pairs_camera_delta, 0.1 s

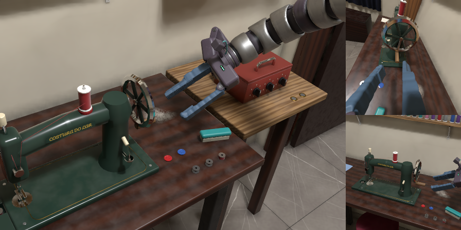R -6 -53 1065, -84 54 5, -51 -81 29, 60. Camera 1553, 9 -78 -62

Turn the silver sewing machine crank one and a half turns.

position x=-26 y=+26 z=+0 rotation rx=+0.1 ry=+0.0 rz=+0.0 grip=-4
